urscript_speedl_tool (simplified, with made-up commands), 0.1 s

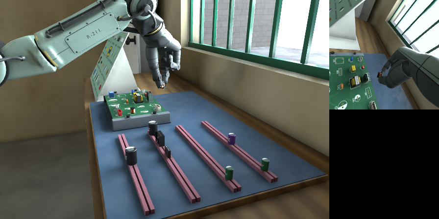R -11 178 735, 4 100 9, 46 -10 88, 7, tips 20 39 148, 21 76 150, 8 53 78, -14 51 69. Base. Camera 291, -1 35 94, 100 2 0

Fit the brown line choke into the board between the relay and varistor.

speedl(in_tool([0.259, 0.023, 0.006, -0.04, 0.13, -1.32]), a=5)
rq_move(255)
set_thumb([0.000, 0.000, 0.000])
set_index([0.000, 0.000, 0.000])
set_middle([0.000, 0.000, 0.000])
set_ring([0.000, 0.000, 0.000])
set_base([0.000, 0.000, 0.00])
